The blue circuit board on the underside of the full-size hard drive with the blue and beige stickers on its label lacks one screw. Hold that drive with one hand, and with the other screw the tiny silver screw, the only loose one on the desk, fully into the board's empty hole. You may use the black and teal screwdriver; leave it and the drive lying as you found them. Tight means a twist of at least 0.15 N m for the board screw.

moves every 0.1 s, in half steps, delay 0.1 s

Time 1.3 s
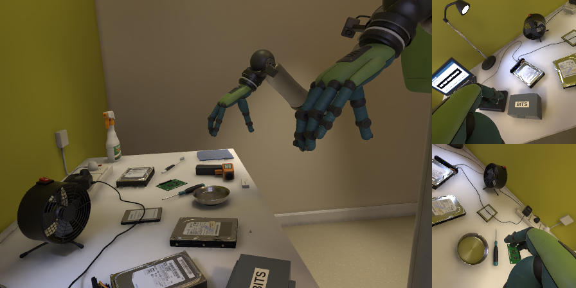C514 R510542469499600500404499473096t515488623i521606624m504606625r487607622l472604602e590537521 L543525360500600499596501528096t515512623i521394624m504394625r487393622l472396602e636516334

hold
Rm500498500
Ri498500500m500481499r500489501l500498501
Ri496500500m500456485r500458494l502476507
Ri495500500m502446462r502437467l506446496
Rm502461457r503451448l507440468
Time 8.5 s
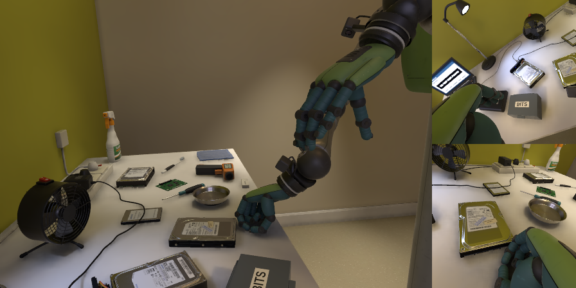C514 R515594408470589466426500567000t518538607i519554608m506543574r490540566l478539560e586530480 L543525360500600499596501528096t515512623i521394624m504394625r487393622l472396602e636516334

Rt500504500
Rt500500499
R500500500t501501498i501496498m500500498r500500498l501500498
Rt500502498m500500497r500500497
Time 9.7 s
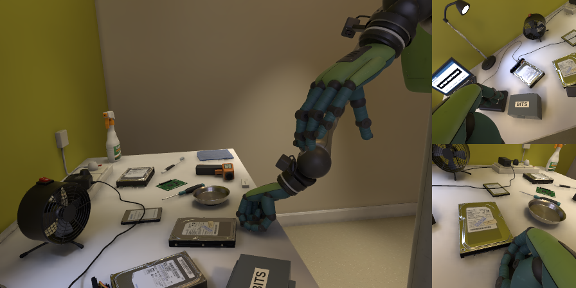C514 R516592408470589466426500567000t517539606i519551608m506544567r490540560l479540554e585530481 L543525360500600499596501528096t515512623i521394624m504394625r487393622l472396602e636516334

R502478516524474490500r500501499l500501499
R503484519530468486500
R503488519532464485500r499501499
R504490517532464485500
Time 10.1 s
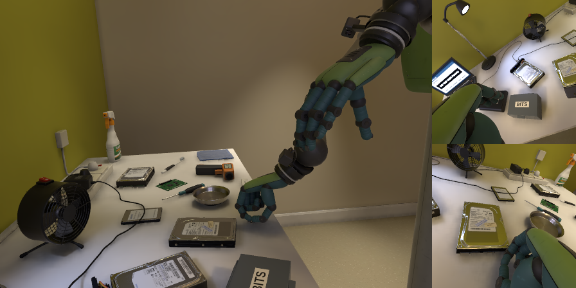C514 R517588411481595477415495552000t517539606i519551608m506544565r490541558l479541552e580527486 L543525360500600499596501528096t515512623i521394624m504394625r487393622l472396602e636516334

R503490519533464484500
R505490519535464484500
R506492518534464486500e479474504
R505492515535464489500
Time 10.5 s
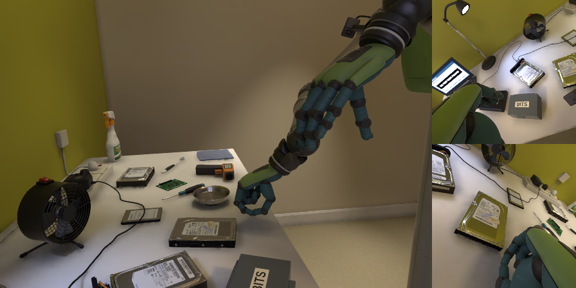C514 R518586416495600498403496526000t517539606i519551608m506544565r490541558l478541552e575523489 L543525360500600499596501528096t515512623i521394624m504394625r487393622l472396602e636516334

R500496515536464496500
R501502513535466504500
R500506511536466508500
R500508511537466511500
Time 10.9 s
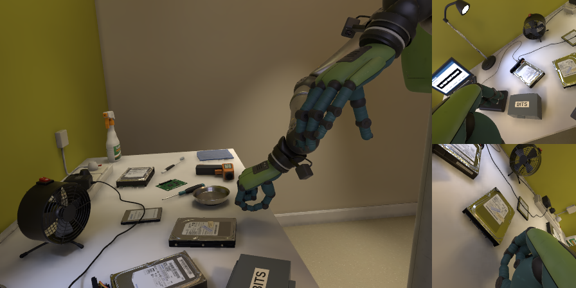C514 R519586420495597524400496497000t517539606i519551608m506544565r490541558l478541552e572518488 L543525360500600499596501528096t515512623i521394624m504394625r487393622l472396602e636516334

R500508511538466512500
R500508511537468511500
R500508511536466513500
R500510511536466513500
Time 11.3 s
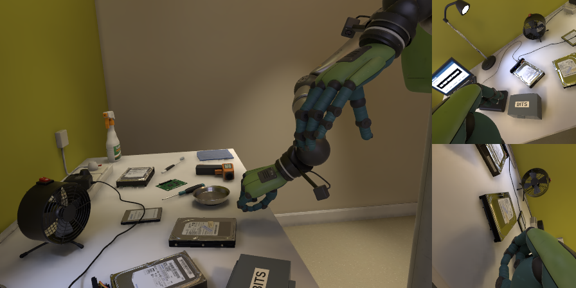C514 R518587424478585547405492470000t517539606i519551608m506544565r490541558l478541552e572517486 L543525360500600499596501528096t515512623i521394624m504394625r487393622l472396602e636516334

R501510513535468510500
R502510512533470510500
R500508511527476509500
R501508509523480507500
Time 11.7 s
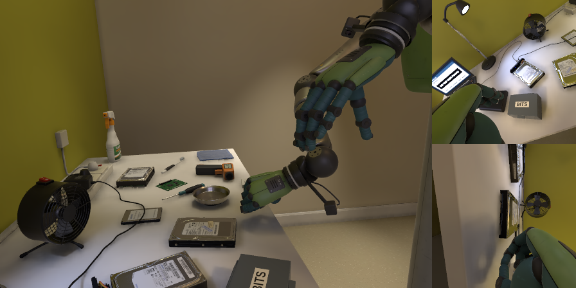C514 R518589427457568560416495445000t517539606i519551608m506544565r490541558l478541552e572517487 L543525360500600499596501528096t515512623i521394624m504394625r487393622l472396602e636516334

R501506507517484505500
R500502504509490504500
R499500502504496502500
hold
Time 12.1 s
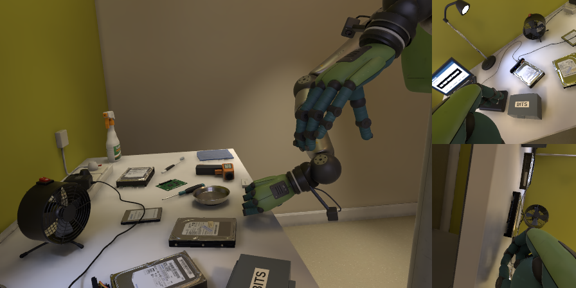C514 R518590428447558562424499435000t517539606i519551608m506544565r490541558l478541552e572517488 L543525360500600499596501528096t515512623i521394624m504394625r487393622l472396602e636516334

hold
R500510500
R500518500
R500514500
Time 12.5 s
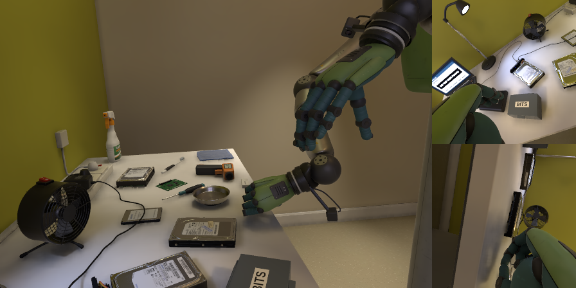C514 R517590429447558562424500435000t517539606i519551608m506544565r490541558l478541552e572518487 L543525360500600499596501528096t515512623i521394624m504394625r487393622l472396602e636516334

hold
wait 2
R500502500
hold
hold
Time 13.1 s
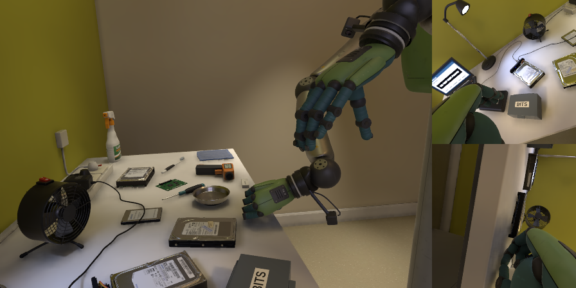C514 R517592429447558562424500435000t517539606i519551608m506544565r490541558l478541552e573519487 L543525360500600499596501528096t515512623i521394624m504394625r487393622l472396602e636516334

hold
R500502500
hold
hold
R500504500t501503499i501497498r500501500
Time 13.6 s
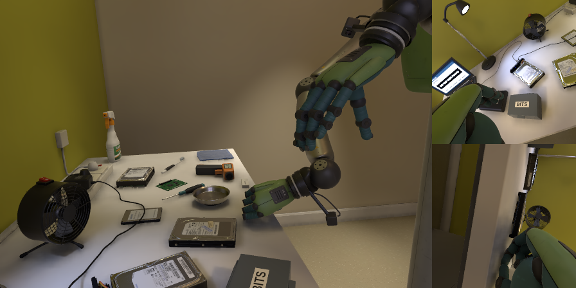C514 R517593429447558562424500435000t517539606i519551608m506544565r490541558l478541552e573519486 L543525360500600499596501528096t515512623i521394624m504394625r487393622l472396602e636516334

Rt501502500i501498499m500500501r500501501l500500501
Rt501503499m500500502
Rt500503499i500497499r500500501
Rt500503498i500497498
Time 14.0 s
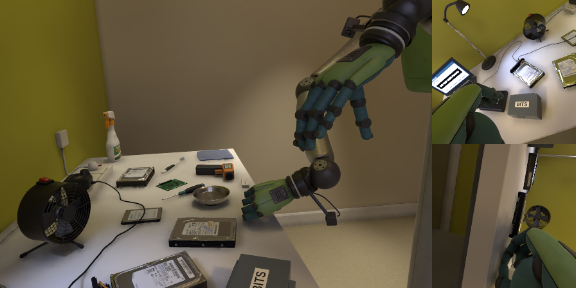C514 R517593429447557562424500435000t518539606i520551607m506544566r490542558l478541553e573519486 L543525360500600499596501528096t515512623i521394624m504394625r487393622l472396602e636516334

Rt500504498m500500499r500500499
R502504501l501500499
hold
Rm500500499
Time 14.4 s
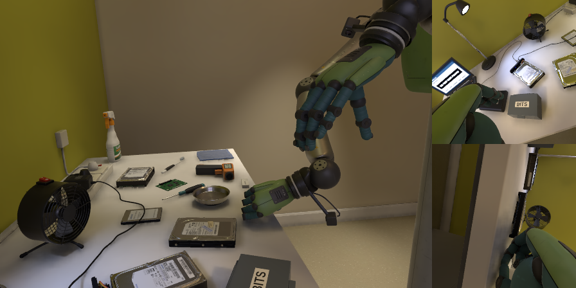C514 R517593429447558562424500435000t517540606i519550607m506544566r490542558l478541553e573519486 L543525360500600499596501528096t515512623i521394624m504394625r487393622l472396602e636516334

hold
Rt500502499i500498499m500500501l500500501
R500502500r500500501
Rt500501499i500499499m500500502r500500502l500499502
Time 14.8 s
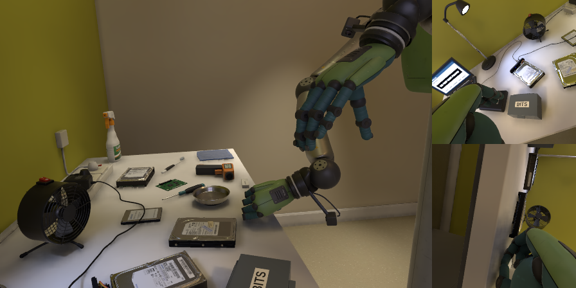C514 R517593429447558562424500435000t517540606i519551607m507544565r490542558l479541553e573519486 L543525360500600499596501528096t515512623i521394624m504394625r487393622l472396602e636516334

hold
Rm500500502
R500500500
hold
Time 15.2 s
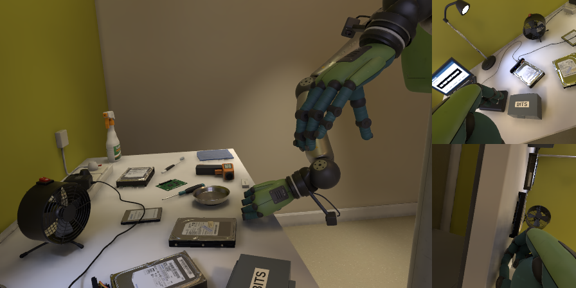C514 R517593429447558562424500435000t517539606i519551607m507544567r490542560l478540554e573519486 L543525360500600499596501528096t515512623i521394624m504394625r487393622l472396602e636516334

hold
Rr500499501
Rt501498500i500503500m500500502r500500502l501500502
Rt500495501i499508501m500499504r500499504l501498503
Rt500493502i499510501m500500505r500499505l501499503
Rt500495501i499508501m500499504l500499502
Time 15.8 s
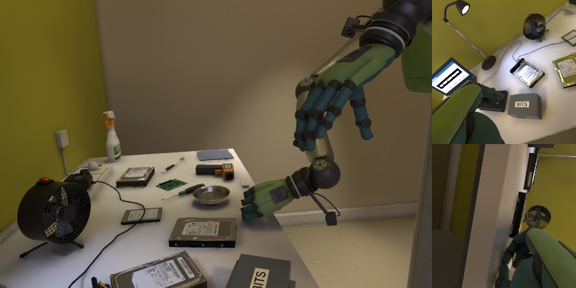C514 R517593429447558562424500435000t518537606i519554607m507544570r490541562l479539556e573519486 L543525360500600499596501528096t515512623i521394624m504394625r487393622l472396602e636516334

Rt500497500m500500502l500500502
Rt500498500
hold
Rt501500500i500499500
Rt500501500
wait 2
R500496500
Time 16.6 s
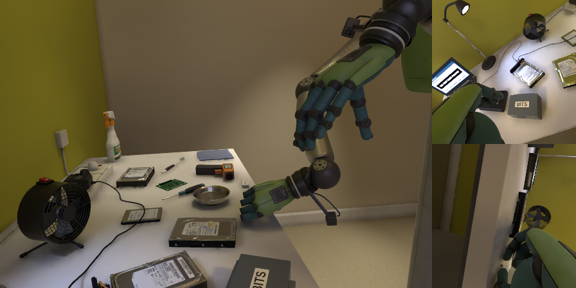C514 R517593429447558562424500435005t517533606i518562608m507543574r490540566l479539559e573519486 L543525360500600499596501528096t515512623i521394624m504394625r487393622l472396602e636516334

R500490500497500497500
R499482502489500489500
R498478504481500483500e476478542
R498486506470500474500e474478556
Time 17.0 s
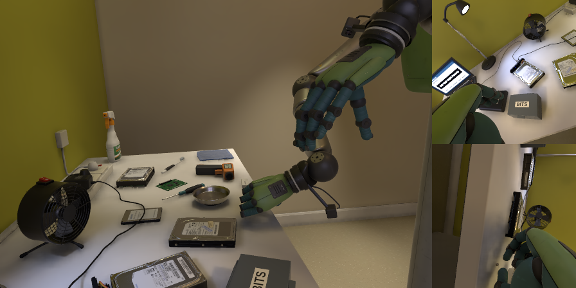C514 R517590429450564558424500435005t517533606i518561608m507543574r490540566l479539559e571517489 L543525360500600499596501528096t515512623i521394624m504394625r487393622l472396602e636516334

R495492507460500466500
R494496508457500462500
R494500508457500462500
R494502508457500462500
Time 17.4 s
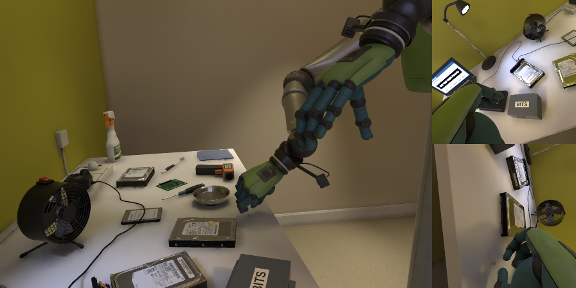C514 R517589429469588536424500435005t517533606i518561608m507543574r490540566l479539559e567514503 L543525360500600500596501527096t515512623i521394624m504394625r487393622l472396602e636516334

R493502510457500462500e497488559
R493502510457500462500
R492502508455500462500
R494502508459500463500
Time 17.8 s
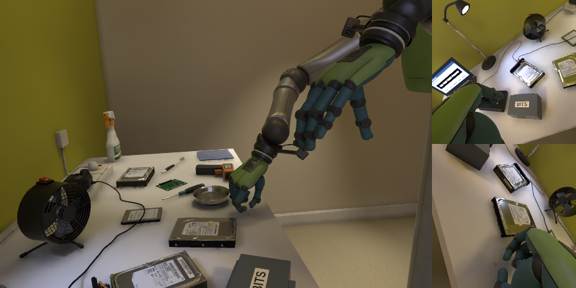C514 R517589430496600505424500435005t517533606i518561608m507543574r490540566l479539559e567512516 L543525360500600500596501528096t515512623i521394624m504394625r487393622l472396602e636516334

R494502508464500467500
R494502504473500478500
R497502503484502487500
R499500502492502492500
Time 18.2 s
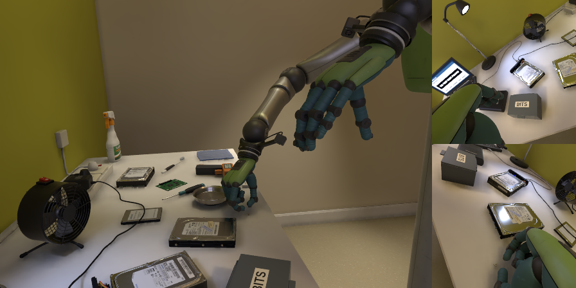C514 R516590430516597481424500435005t517533606i518561608m507543574r490540566l479539559e567511522 L543525360500600499596501528096t515512623i521394624m504394625r487393622l472396602e636516334

hold
hold
hold
R501502498500496500500
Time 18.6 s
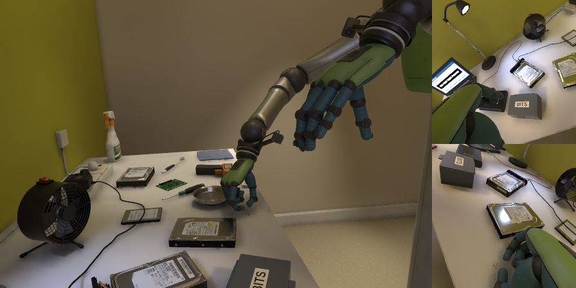C514 R516589430518596479424500435005t517533606i518561608m507543574r490540566l479539559e567511522 L543525360500600499596501528096t515512623i521394624m504394625r487393622l472396602e636516334

R501502498500492500500e496494494
R502504496500486500500e495494491
R500506494500482500500e497500486
R500512494500478500500
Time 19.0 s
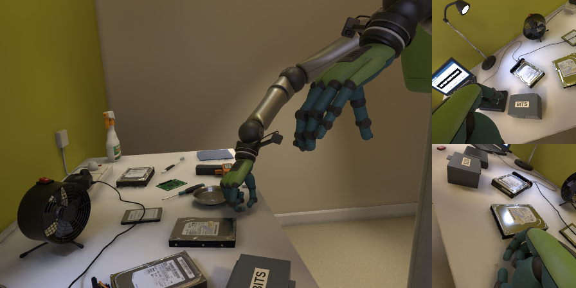C514 R516590430520596480429500429005t517533606i518561608m507543574r490540566l479539559e567510521 L543525360500600499596501528096t515512623i521394624m504394625r487393622l472396602e636516334

R502514496500478500500
R502516496500486500500
R501514498500494500500
R500512500
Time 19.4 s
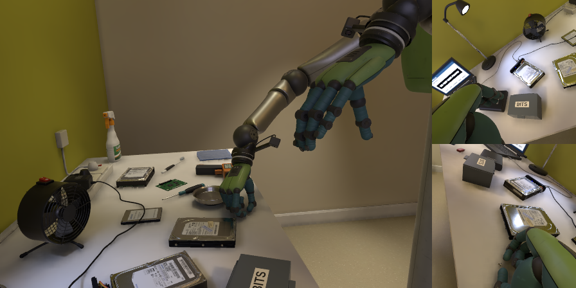C514 R517593429522596483439500421005t517533606i518561608m507543574r490540566l479539559e567513517 L543525360500600499596501528096t515512623i521394624m504394625r487393622l472396602e636516334

R500508500
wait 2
R502506501
R502504501
hold
R504502502t500499501i499501501
R504500502
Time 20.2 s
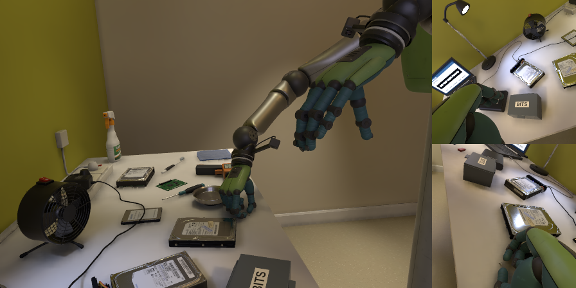C514 R516594428522596483439500421004t517533606i518561608m507543574r490540566l479539559e568514516 L543525360500600499596501528096t515512623i521394624m504394625r487393622l472396602e636516334

Ri499501500
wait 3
Rt500502500i500497500
Rt500505500i501495500
Ri501495500
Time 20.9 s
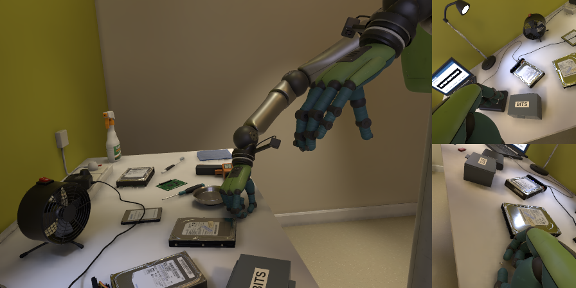C514 R517594429522596483439500421005t517533606i518561608m507543574r490540566l479539559e568514516 L543525360500600499596501528096t515512623i521394624m504394625r487393622l472396602e636516334

Ri501495500
Ri500495500
Ri500495500
Rt500502500i500496500
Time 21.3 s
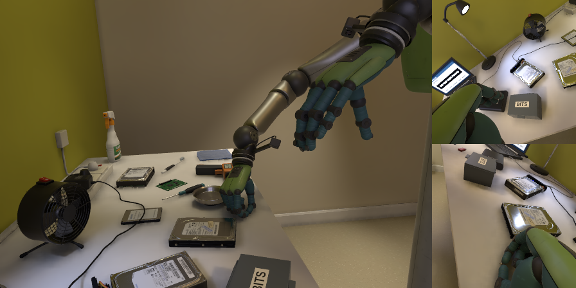C514 R517594429522596483439500421000t518538606i519555608m507543574r490540566l479539559e568514517 L543525360500600499596501528096t515512623i521394624m504394625r487393622l472396602e636516334

Rt500503500
Rt500500499i500499499
Rt500501498i500498498m500500498r500500498l500501498
Rt500502499i501496498m500500497r500500497
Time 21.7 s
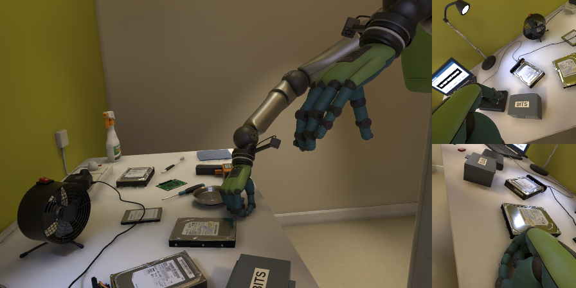C514 R517593429522596483439500421000t517538607i519553609m507543574r490540566l479539559e568513517 L543525360500600499596501528096t515512623i521394624m504394625r487393622l472396602e636516334

Rm500500497r500500497l501500497
Rm500500497r500500497l500500498
hold
hold
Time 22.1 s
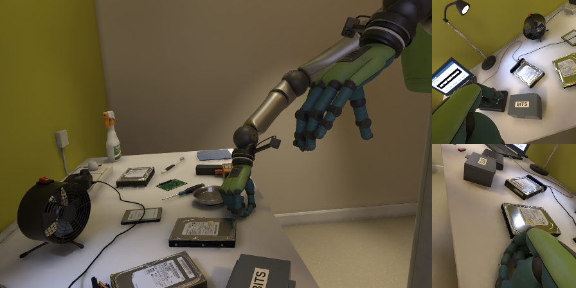C514 R517594429522596483439500421000t517537606i519552608m507544570r490540562l479539556e568514517 L543525360500600499596501528096t515512623i521394624m504394625r487393622l472396602e636516334

R500496500
R500488500
R500482500
R500482500
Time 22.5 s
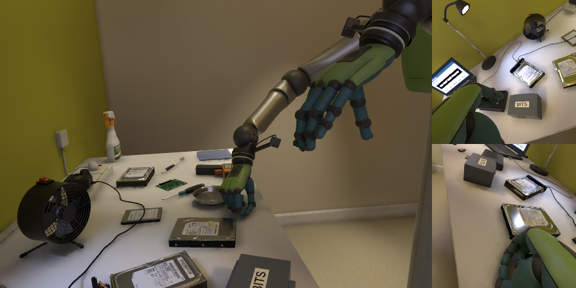C514 R517592429522596483439500421000t517537607i519552608m507544569r490540561l478539556e567513517 L543525360500600499596501528096t515512623i521394624m504394625r487393622l472396602e636516334

R500484500
R500488500
R498494499
hold
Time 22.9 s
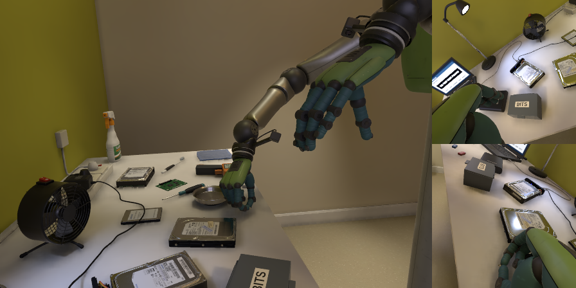C514 R517589429522596483439500421000t517537607i519552608m507544569r490540561l478539556e567511519 L543525360500600499596501528096t515512623i521394624m504394625r487393622l472396602e636516334

hold
hold
R500500500504498506500
R500500500510498513500
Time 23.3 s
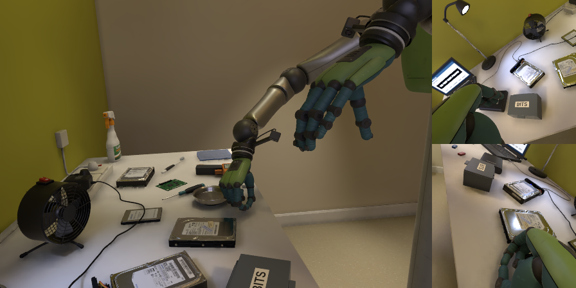C514 R517589429522596484439500421000t517537607i519552608m507544569r490540561l478539556e567511519 L543525360500600499596501528096t515512623i521394624m504394625r487393622l472396602e636516334

R502498501517500522500
R502500501524500530500
R501500498528500536500
R502500496530500541500
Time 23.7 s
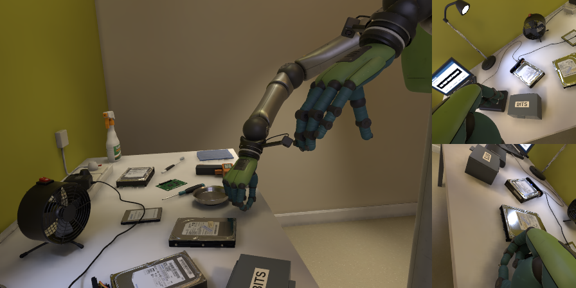C514 R517589429504600498440501420000t517537607i519552608m507544569r490540561l478539556e565507519 L543525360500600499596501528096t515512623i521394624m504394625r487393622l472396602e636516334

R501502498531500544500t501504498i500498499m500500499r500501499l501501499
R501504498532500542500
R499502497532500542500e505516467
R499502497531500544500e506516461
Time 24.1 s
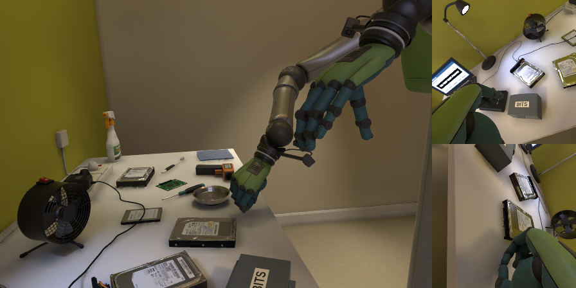C514 R516589430473594522439501420000t518538607i519552609m507544568r490541561l479540555e565510515 L543525360500600499596501528096t515512623i521394624m504394625r487393622l472396602e636516334

R501504498531500544500e509518458
R501506498530500541500
R498506499526500535500
R500508500522498529500
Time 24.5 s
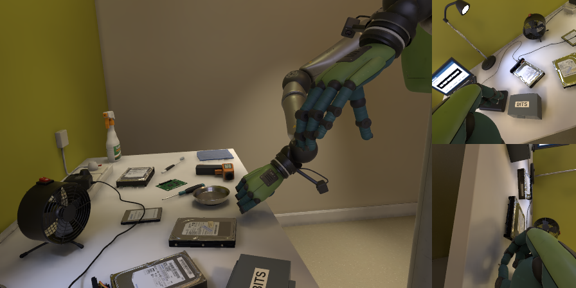C514 R515590430446574541439500421000t518538607i519552609m507544568r490541561l479540555e567514506 L543525360500600499596501528096t515512623i521394624m504394625r487393622l472396602e636516334

R503510497513498516500
R503510497504500506500
R503508499
R503506497
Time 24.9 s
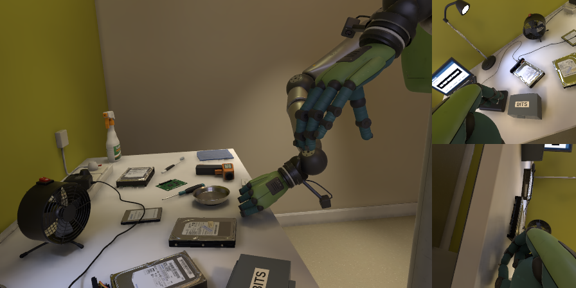C514 R515592430439564546439500420000t518538607i519552609m507544568r490541561l479540555e569517501 L543525360500600499596501528096t515512623i521394624m504394625r487393622l472396602e636516334

hold
hold
Ri501497498
hold
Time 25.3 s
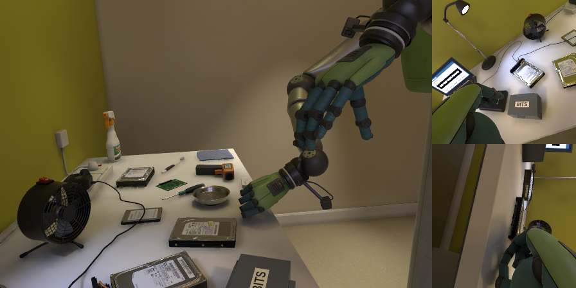C514 R515592430439564546440500420000t518539606i519551608m507543568r490541561l479540555e570517500 L543525360500600499596501528096t515512623i521394624m504394625r487393622l472396602e636516334

hold
hold
R500502500
R503502499
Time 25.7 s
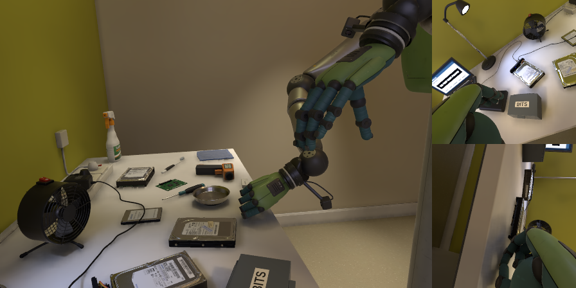C514 R515592430439564546439500420000t518539606i520551608m507543568r490541561l479540555e570517500 L543525360500600499596501528096t515512623i521394624m504394625r487393622l472396602e636516334

hold
hold
hold
R500498500
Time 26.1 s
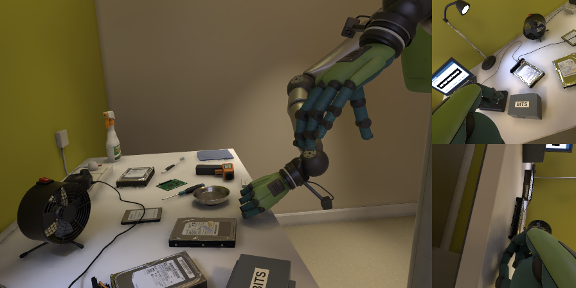C514 R515592430439564546439500420000t518539606i520551608m507543568r490541561l479540555e570517500 L543525360500600499596501528096t515512623i521394624m504394625r487393622l472396602e636516334

R500494500499500497500
R497488501492500488500
R497486503485500479500
R493490506478500471500e484476539
